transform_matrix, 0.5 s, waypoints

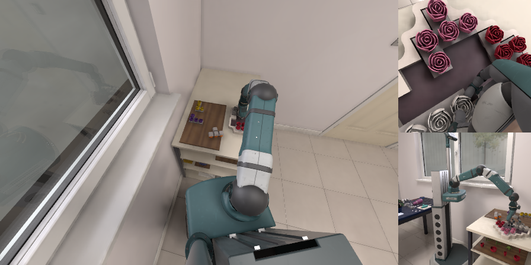R 662 -248 41, 62 -3 -78, -78 3 -62, 13, tips 18 26 107, 18 65 108, 7 44 63. Base. Camera 11 162 805, 56 -8 -83, -15 -99 0
matrix: -0.043 -0.784 0.619 0.662 -0.999 0.028 -0.033 -0.248 0.008 -0.620 -0.784 0.041; gripper: 0.013; thumb: 0.018 0.026 0.107; index: 0.018 0.065 0.108; middle: 0.007 0.044 0.063
base: 0.000 0.000 0.000

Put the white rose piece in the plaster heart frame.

matrix: -0.043 -0.783 0.621 0.662 -0.999 0.029 -0.032 -0.248 0.007 -0.622 -0.783 0.037; gripper: 0.000; thumb: 0.018 0.030 0.105; index: 0.019 0.060 0.106
base: 0.000 0.000 -0.001
